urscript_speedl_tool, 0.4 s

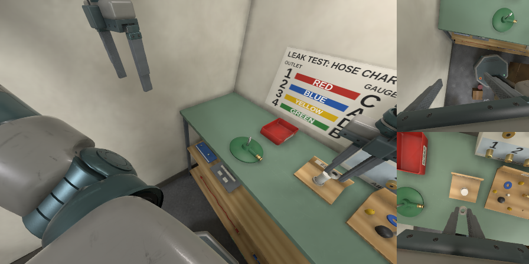R 403 355 191, 0 100 -1, 57 -1 -82, 24. L -192 162 386, 0 100 0, 77 0 -64, 128. Base. Camera 489, 0 70 71, 100 0 0

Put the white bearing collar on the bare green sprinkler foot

speedl(in_tool([-0.037, -0.231, -0.019, 0.00, 0.00, 0.00]), a=5) # right
rq_move(255) # right
speedl(in_tool([0.000, -0.001, 0.000, 0.00, 0.00, 0.00]), a=5) # left
rq_move(0) # left
set_base([0.000, 0.000, 0.000])
